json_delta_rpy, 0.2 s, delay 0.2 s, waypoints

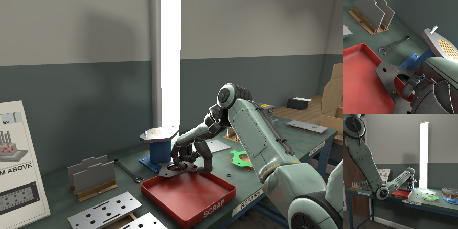R 611 41 32, -9 -1 -100, 80 59 -8, 25, tips 22 26 129, 22 87 131, 8 52 90, -14 48 80. Base. Camera 54 292 396, 91 -30 -28, -32 -95 0

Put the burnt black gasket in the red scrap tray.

{"arm": {"position": {"x": 0.1, "y": -0.1, "z": 0.4}, "grip": 0.14, "thumb": {"thumb_x": 0.0, "thumb_y": 5.0, "thumb_z": 0.0}, "index": {"index_x": 0.0, "index_y": -7.1, "index_z": 0.0}, "middle": {"middle_x": 0.0, "middle_y": 0.0, "middle_z": 0.1}, "ring": {"ring_x": 0.0, "ring_y": 0.0, "ring_z": -0.4}}, "base": {"forward": -0.1, "left": 0.0, "turn_left": 0.0}}
